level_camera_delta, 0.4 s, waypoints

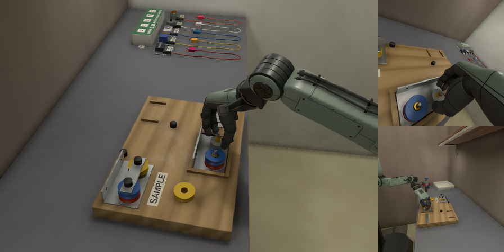R 93 563 675, -1 100 -1, -46 1 89, 42, tips 19 25 149, 31 85 150, 8 87 150, -14 52 68. Base. Camera 633, 2 62 78, 100 -3 0

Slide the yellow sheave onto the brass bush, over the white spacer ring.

R484461470500500500529t500486500i500516500m500515500r500497510 B500500500
